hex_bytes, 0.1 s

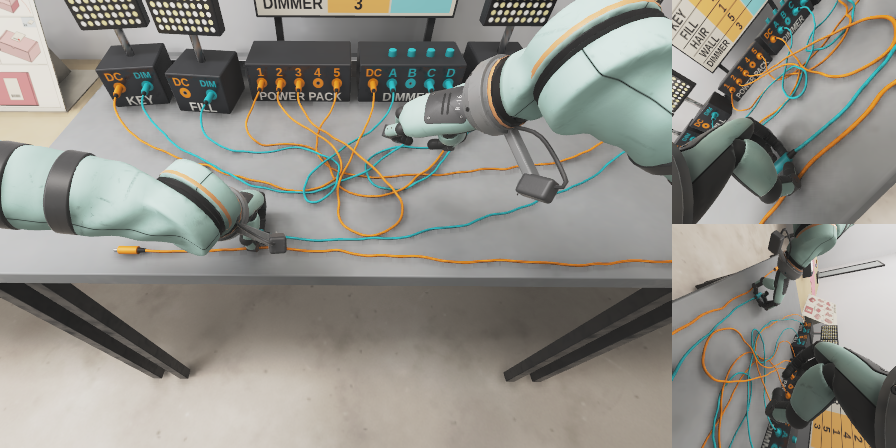R 106 259 330, 15 82 55, -97 0 25, 8, tips 15 24 90, 15 54 91, 6 36 62. L -119 407 293, 0 100 0, -6 0 -100, 3, tips 14 -27 91, 15 -49 91, 5 -37 62. Base. Head 0 34. Camera 1204, 0 79 61, 100 0 0

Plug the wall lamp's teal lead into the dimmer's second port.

800800800800800800E4C800800800800800800800800800800800800800800800FF180F7997B881B8557B88008007F3800800800800800
